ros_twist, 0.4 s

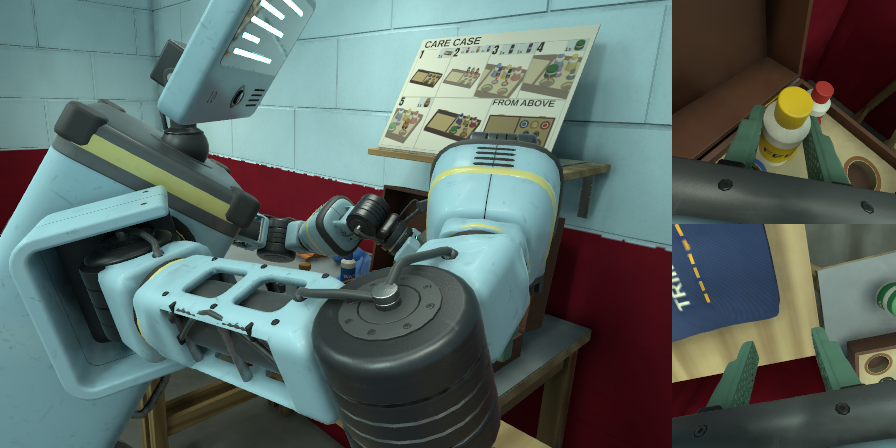R 446 -336 204, 0 0 -100, -39 92 0, 51. L 630 3 135, 70 -46 -54, -55 -84 -1, 36. Base. Camera 104 -770 477, 33 91 -25, 94 -33 3

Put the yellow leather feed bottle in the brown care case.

right_twist: {linear: {x: 0.000, y: 0.000, z: 0.000}, angular: {x: 0.00, y: 0.00, z: 0.00}}
right_gripper: {position: 0.051}
left_twist: {linear: {x: 0.031, y: -0.041, z: -0.082}, angular: {x: -0.01, y: -0.01, z: 0.05}}
left_gripper: {position: 0.029}
cmd_vel: {linear: {x: 0.000, y: 0.000}, angular: {z: 0.000}}
